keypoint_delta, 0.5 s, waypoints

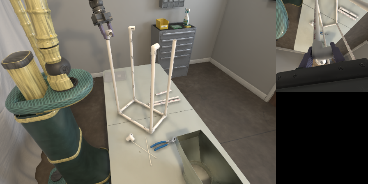R -179 261 885, 30 92 -25, 61 1 79, 46. Camera 919, -2 61 79, 100 3 0

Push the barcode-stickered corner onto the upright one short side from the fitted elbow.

R499506498506500508494500492
